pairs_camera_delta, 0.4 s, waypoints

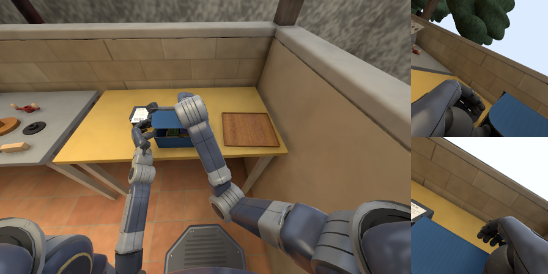R -95 -101 566, -19 33 92, -5 -94 33, 67, tips 15 6 124, 21 88 125, 4 88 125, -13 88 122, -27 90 109. L -236 -54 612, 34 -55 76, 87 50 -2, 24, tips 15 -27 125, 21 -66 126, 4 -66 125, -12 -67 121, -28 -69 109. Base. Head -2 50. Camera 582, 0 -64 -77

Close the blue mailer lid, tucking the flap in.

R: position x=+0 y=+0 z=+0 rotation rx=+0.1 ry=+0.0 rz=+0.0 grip=-1 thumb thumb_x=+0 thumb_y=+1 thumb_z=+0 index index_x=+0 index_y=+0 index_z=+0 middle middle_x=+0 middle_y=+0 middle_z=+0 ring ring_x=+0 ring_y=+0 ring_z=+0 little little_x=+0 little_y=+0 little_z=+0 | L: position x=-21 y=+15 z=-23 rotation rx=-2.9 ry=-3.8 rz=+12.2 grip=+1 thumb thumb_x=+0 thumb_y=+0 thumb_z=+0 index index_x=+0 index_y=+0 index_z=+0 middle middle_x=+0 middle_y=+0 middle_z=+0 ring ring_x=+0 ring_y=+0 ring_z=+0 | base forward=+0 left=+0 turn_left=+0.0 | head pan=-0.1 tilt=+0.0
